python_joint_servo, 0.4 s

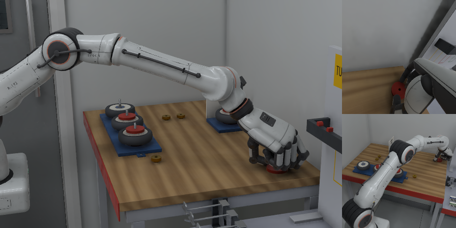R joints 27 48 59 -3 39 5, 840 -329 4, 17 21 -96, 76 -65 0, 26, tips 23 34 156, 23 99 157, 9 62 102, -14 57 91, -30 56 82. Torso joints 383. Base. Camera 220 -1579 590, 24 92 -30, 97 -26 -2
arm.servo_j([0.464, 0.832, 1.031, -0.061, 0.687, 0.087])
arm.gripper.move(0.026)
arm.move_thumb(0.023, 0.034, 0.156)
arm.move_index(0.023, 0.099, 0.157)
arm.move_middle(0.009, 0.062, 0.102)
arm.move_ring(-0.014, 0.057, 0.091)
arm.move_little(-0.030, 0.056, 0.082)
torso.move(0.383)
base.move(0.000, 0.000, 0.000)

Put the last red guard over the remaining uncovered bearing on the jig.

arm.servo_j([0.453, 0.720, 1.138, 0.003, 0.706, -0.023])
arm.gripper.move(0.011)
arm.move_thumb(0.025, 0.045, 0.152)
arm.move_index(0.025, 0.088, 0.153)
arm.move_middle(0.009, 0.061, 0.096)
arm.move_ring(-0.014, 0.058, 0.085)
arm.move_little(-0.029, 0.058, 0.077)
